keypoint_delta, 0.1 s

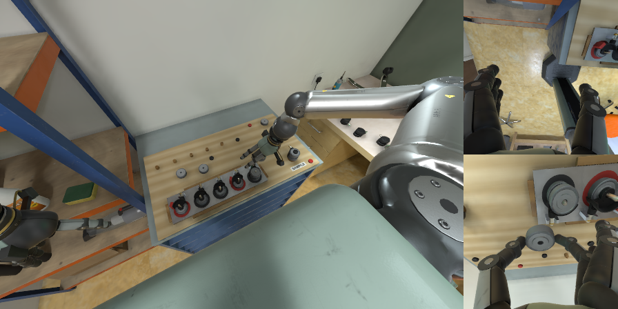R 136 581 411, -15 97 20, -89 -5 -45, 45, tips 0 -33 145, 23 89 139, 0 30 146, -23 89 139. L -409 445 56, 0 100 0, 90 0 43, 126, tips 0 76 145, 23 -74 147, 0 -74 147, -23 -74 147. Base. Camera 1551, 0 81 58, 100 0 0

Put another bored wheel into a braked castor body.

R460498462486500493512501506t500505499i500500500m500494499r500500500 L500500500500500500500501500 B500500500
